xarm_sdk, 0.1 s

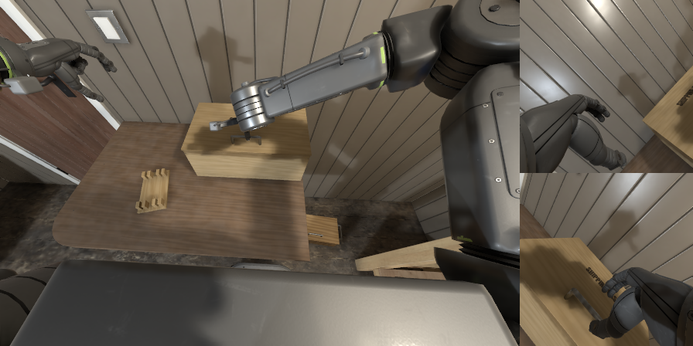R 504 64 249, 14 2 -99, 98 17 14, 46, tips 12 10 104, 20 69 106, 5 69 105, -9 34 56, -18 33 50. L 470 360 402, 42 -8 -90, -89 16 -43, 58, tips 12 -4 105, 20 -75 105, 6 -74 106, -8 -33 55, -18 -33 50. Base. Head 3 57. Camera 123 6 611, 54 3 -84, 5 -100 0
right.set_servo_cartesian([504.1, 64.0, 249.1, 171.8, 0.2, 99.8])
right.set_gripper_position(482)
right.move_thumb(12.2, 10.2, 104.4)
right.move_index(19.9, 68.5, 105.5)
right.move_middle(5.2, 68.5, 104.9)
right.move_ring(-8.6, 33.6, 55.7)
right.move_little(-18.0, 32.9, 49.8)
left.set_servo_cartesian([469.7, 360.3, 402.0, -154.7, -0.1, -100.3])
left.set_gripper_position(613)
left.move_thumb(12.4, -3.7, 104.8)
left.move_index(20.2, -74.5, 105.4)
left.move_middle(5.7, -74.3, 105.6)
left.move_ring(-8.3, -33.4, 55.3)
left.move_little(-18.3, -32.8, 49.9)
base.move(0.0, 0.0, 0.0)
head.move(2.9, 57.4)

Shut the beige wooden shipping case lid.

right.set_servo_cartesian([498.4, 49.7, 266.4, 172.4, 0.2, 101.3])
right.set_gripper_position(540)
right.move_thumb(12.2, 7.4, 104.4)
right.move_index(19.9, 71.3, 105.5)
right.move_middle(5.0, 71.1, 104.9)
right.move_ring(-8.7, 33.5, 55.8)
right.move_little(-17.8, 33.0, 49.8)
left.set_servo_cartesian([469.5, 360.3, 402.1, -154.7, -0.1, -100.3])
left.set_gripper_position(641)
left.move_thumb(12.4, -2.6, 104.7)
left.move_index(20.2, -76.5, 105.4)
left.move_middle(5.7, -76.8, 105.7)
left.move_ring(-8.3, -33.5, 55.3)
left.move_little(-18.1, -32.9, 49.9)
